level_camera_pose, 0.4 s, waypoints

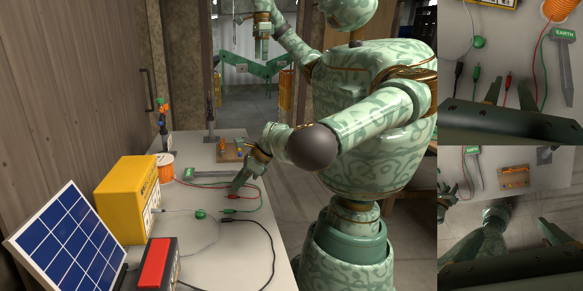R 165 67 1104, 0 100 0, -9 0 100, 110. L 40 442 763, -58 81 8, 13 -1 99, 34. Base. Camera 499, -1 37 93, 100 4 0
R541517526500600500491500600110 L510610441442581508513499599034 B500500500

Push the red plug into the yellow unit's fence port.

L509621441443582508514499599034
